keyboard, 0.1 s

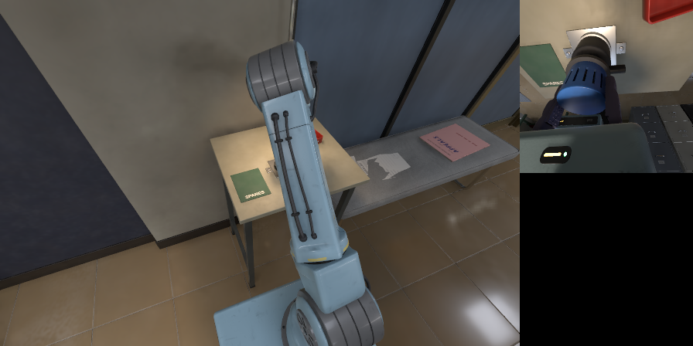R 116 553 655, 0 100 0, 88 0 47, 56. Base. Camera 680, 0 75 67, 100 0 0

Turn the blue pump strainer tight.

> d1 s5 e9 x9
